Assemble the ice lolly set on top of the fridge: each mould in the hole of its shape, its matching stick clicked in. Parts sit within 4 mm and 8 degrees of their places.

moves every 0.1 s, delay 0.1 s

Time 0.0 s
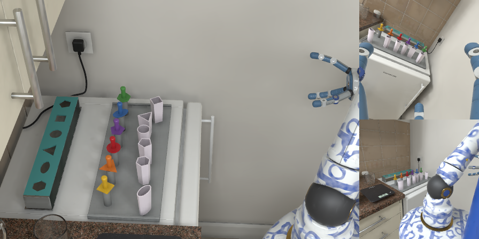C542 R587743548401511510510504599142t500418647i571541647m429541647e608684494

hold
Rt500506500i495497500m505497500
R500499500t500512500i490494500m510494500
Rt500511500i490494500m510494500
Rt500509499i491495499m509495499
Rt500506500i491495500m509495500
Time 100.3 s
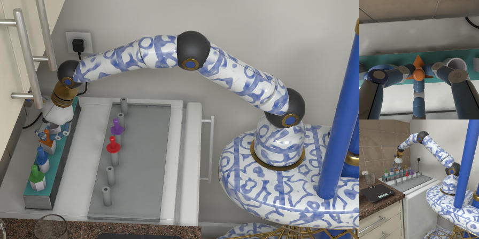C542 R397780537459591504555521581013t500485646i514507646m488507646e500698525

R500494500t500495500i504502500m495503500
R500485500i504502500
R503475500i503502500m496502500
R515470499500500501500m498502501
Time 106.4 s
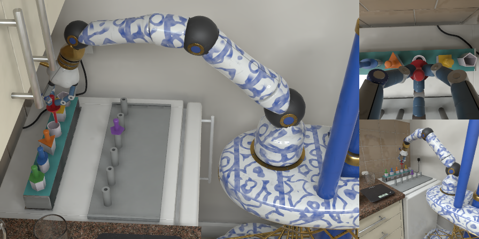C542 R400763554458591504553521582011t500486646i512506646m489506646e505692533

R495531501
R499532500
R501525500
R501515500
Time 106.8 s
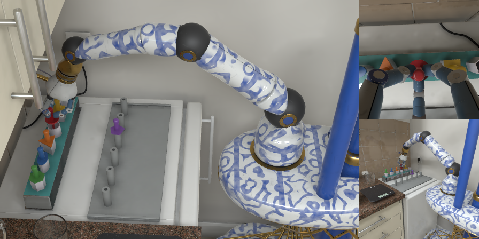C542 R398775554459591504554521582011t500486646i512506646m489506646e501697533

R500510500i493494495
R500509500
R500508500
R500507500
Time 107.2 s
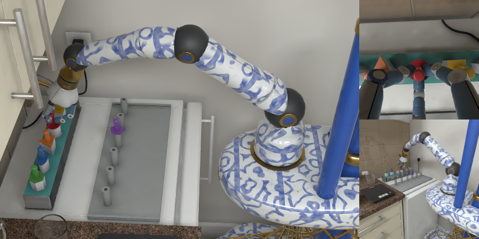C542 R398780555458591504554521582011t500486646i512506645m489506646e499699533

R500506500
R500505500t500508496i490494495m508496496
Rt500510496i488494495m509495496
Ri488494494
Rt500508497i491495496m507496497
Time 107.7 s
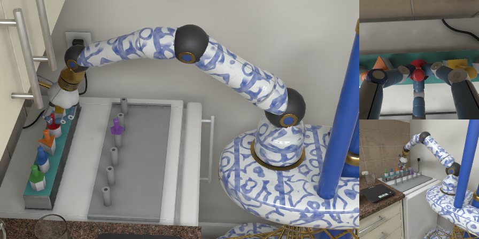C542 R398781555458591504554521582010t500486646i512505645m490505645e499699533

R499501500t500503499i497498499m502499499
R499499500t500499500i501500500m499500500
R499498500i501501500m499501500
R500498500t500498499i502501499m498501499
R500497500t500498499
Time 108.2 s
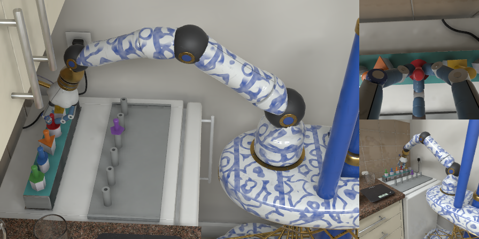C542 R398780555458591504554521582013t500484646i514506646m489506646e499699533

R500494500t500497500i502501500m497501500
R500485500t500498500i502501500m498501500
R503475499500501500500i502502501m496502501
R515470499500503501500t500499501i502502501m496503501
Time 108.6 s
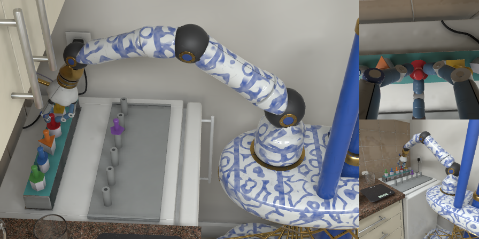C542 R398777555458591504554521582018t500481646i516507645m486507645e500698533

R529471498501505501500t500498501i501502501
R543481498501508502500i501502501m498502501
R551493496501509502500
R555499496501509502500
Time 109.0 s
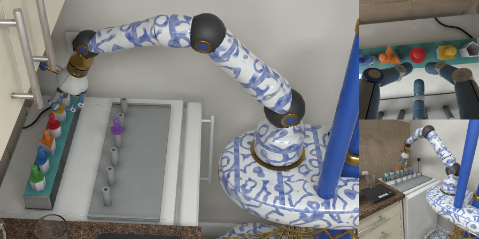C542 R409766554456590507559522578024t500479646i517509646m483510646e511687529

R556501497501509502500
R556504497501510502500
R554507497501509501500
R544511497501509501500
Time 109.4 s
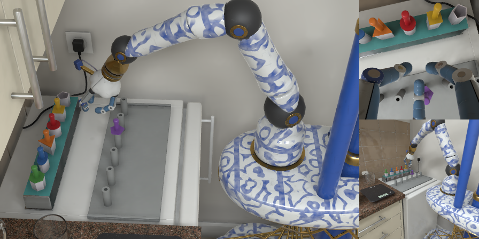C542 R431766553453587514567525570025t500479647i518510647m482510646e531675526

R532513498501508501500
R517509498
hold
hold
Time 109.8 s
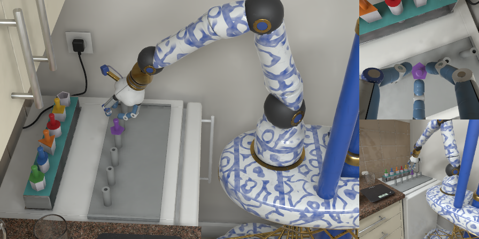C542 R445770552453586519573526563025t500479647i518510647m482510646e541672525

R500500501
R500501500
R500507500
R500514500
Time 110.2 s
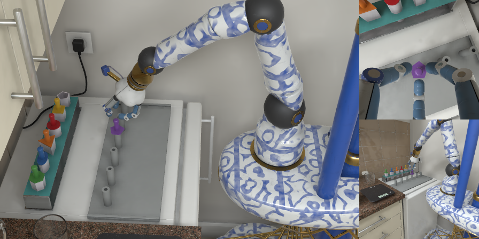C542 R446771552454586520574525563025t500479647i518510647m482510646e541672525

R500521500
R500524500
R500521500
R500515501
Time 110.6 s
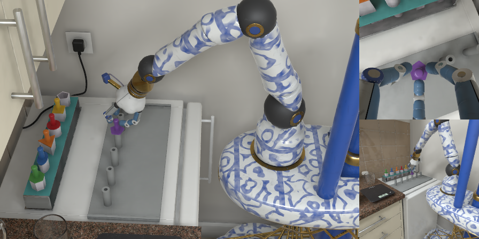C542 R446779552454586520574525563025t500479647i518510647m482510646e536674523

R501507500
R501502500
hold
R500500500
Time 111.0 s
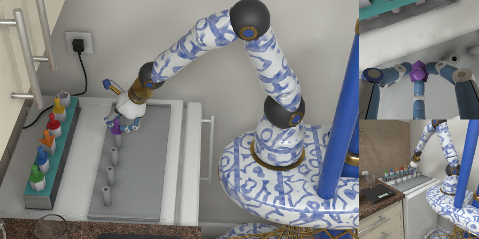C542 R446783552454586520574525563025t500479647i518510647m482510646e534675523

Rt500503500i497499500m502499500
Rt500505500i495497500m504498500
Rt500505500
Rt500505500i495497500m504498500
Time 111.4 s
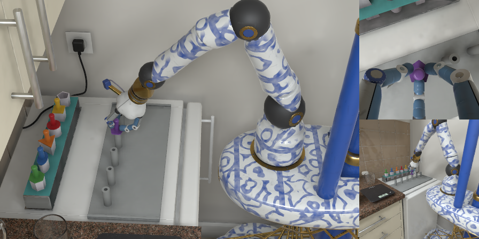C542 R446783552454586520574525563019t500483647i515509647m485509646e533675523

Rt500505500i495497500m504498500
Rt500503500i495497500m504497500
Rt500502499i496498498m503498499
Rt500507496i491495494m508495495
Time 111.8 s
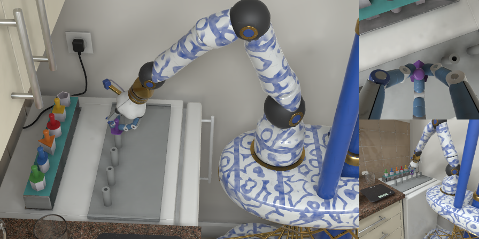C542 R446783552454586520574525563013t500485647i512507648m487508647e534675523

Rt500511494i487492491m512493492
Rt500511494i486492491m513493492
R500498500i487492492
R500490500
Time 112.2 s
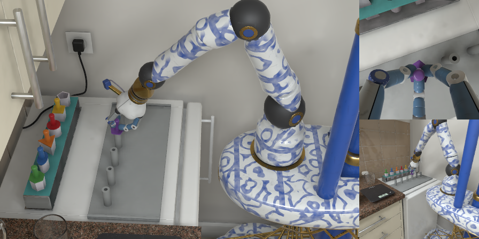C542 R446783552454587520574525563010t500487646i511506646m488507646e533675523

R499480500e513494505
R499466500t500510495
R497457503
R487461512500497499500
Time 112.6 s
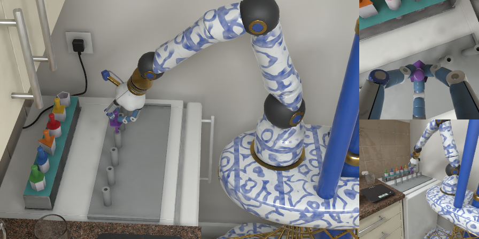C542 R446772552454587519573525563011t500487646i511506646m488507646e539672525

R475470523499493498500
R467482531499492498500
R464489534499492499500
R464494535500491499500
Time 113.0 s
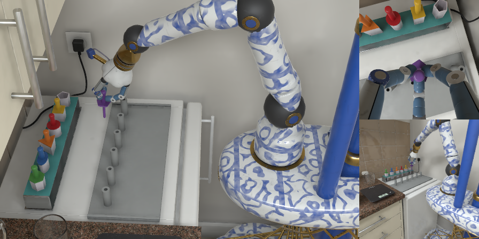C542 R435761562455588515569524569010t500487646i510507646m488507646e536673529

R463496535500491499500
R463497535499492499500
R463499535499492499500
R463500535499492499500
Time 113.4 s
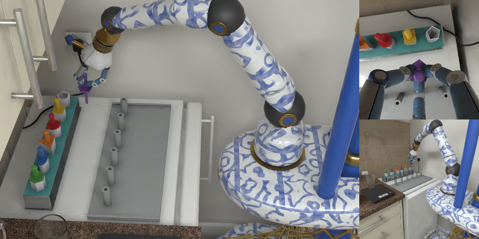C542 R422760574456589510561522576010t500487646i510507646m488507646e520680536

R465500534499492499500
R473500526500493500500i488491492
R484500516500495500500
R493499506
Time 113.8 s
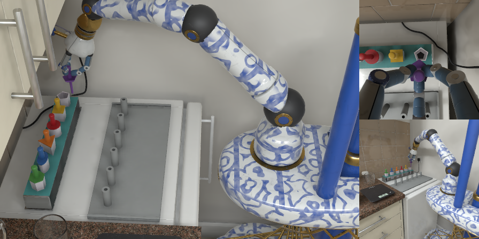C542 R407760588458591503552521582010t500487646i510507646m488507646e506693547

R497500502500499501500t500506497i493493495m508495495
hold
hold
R492503501500498500500t500507497m508496496
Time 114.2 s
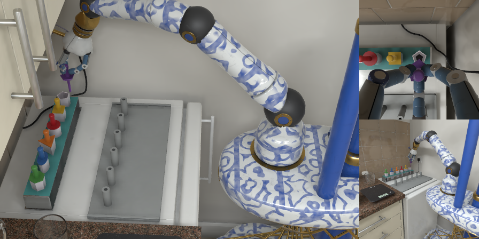C542 R406760589457590502551522583011t500486646i511506646m488507646e504696549

R484509502500497500500
R483519503500497500500
R489526502500498501500
R495531500
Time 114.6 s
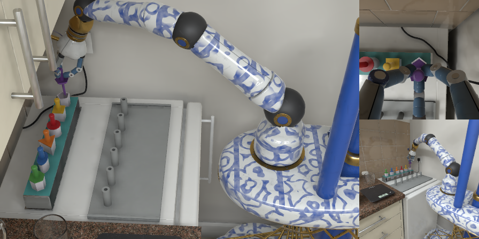C542 R401764590458591501548522585011t500486646i511506646m488507646e500701552

R499532500
R500524500
R501515500
R500510500
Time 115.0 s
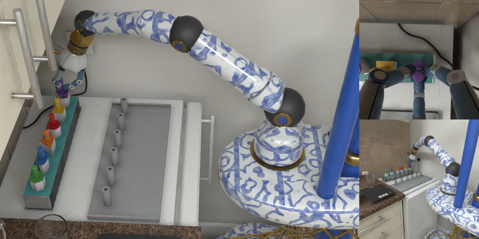C542 R399777590457590501548522585011t500486646i511506646m488507646e497705552

R500509500
R500508500
R501507500
R500506500t500508496i491494495m508495496
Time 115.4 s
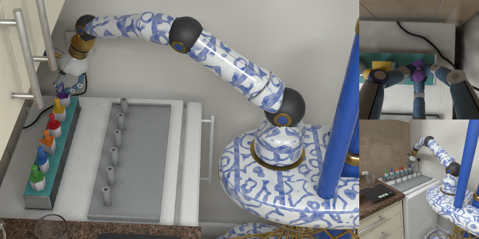C542 R400780590457590501547522585010t500486646i511506646m489507646e497705552

Rt500510495i490494494m509495495
R500505500t500511495i488493494m510494495
Rm510494494
R500504500500499499500t500508496i491495495m508495496
R499502500t500503499i497498499m503498499
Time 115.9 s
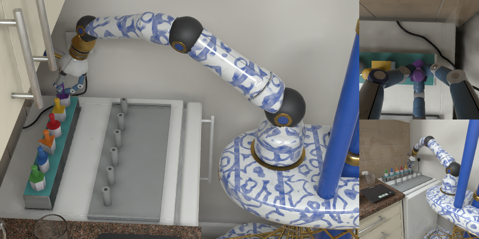C542 R400780590457590501547522585010t500486646i511505646m489506645e497705552

R499499500t500499500i501500500m499500500
R500498500t500499500i501501500m499501500
R500498500t500498500i502501500m498501500
R500497500t500498500m498501500
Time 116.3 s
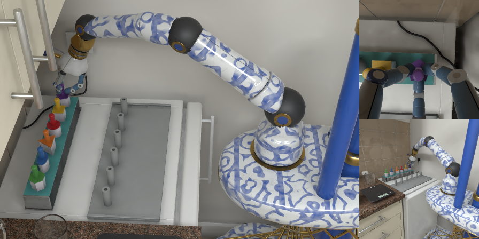C542 R400780590457590500547522586013t500484647i513506646m488507646e497706553

R500494500t500495500i505503500m495503500
R500486500t500492500i508505500m492505500
R500476500i507505500m493504501
R502464499t500496500m495503501
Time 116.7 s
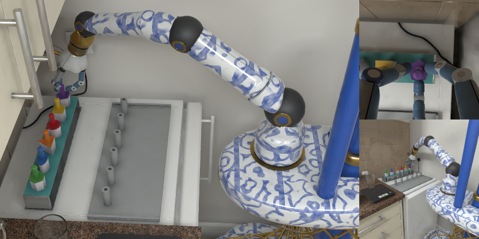C542 R399777590457590500547522586024t500479647i517509646m483510646e497705552

R506456498
R516457495t500499500
R528464491
R538476486
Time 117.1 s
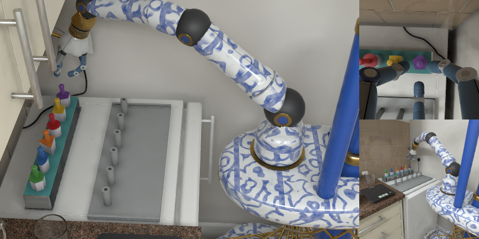C542 R404759588457590501547522586034t500475647i522512646m478512646e502698551

R543487484
R539495486
R531499490
R518500494
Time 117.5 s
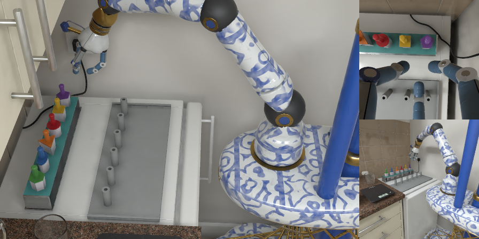C542 R419754583456590501547522586034t500474647i522512646m478512646e517684545

hold
hold
hold
hold
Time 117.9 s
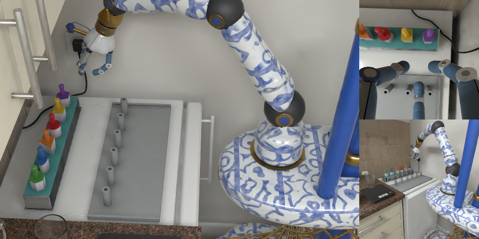C542 R423754582457590500547522586034t500474647i522512646m478512646e521681543

hold
hold
hold
R500500500
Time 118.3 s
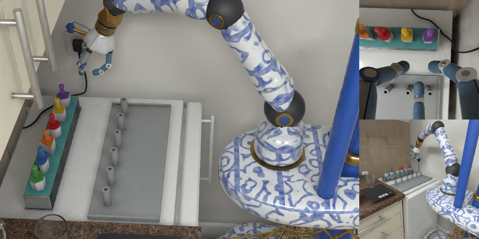C542 R423754582457590500547522586034t500474647i522512646m478512646e520681543

hold
hold
hold
hold
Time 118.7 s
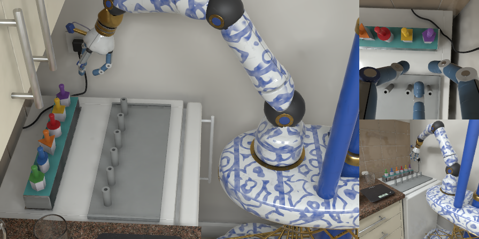C542 R423754582457590500547522586034t500474647i522512646m478512646e520681543

done
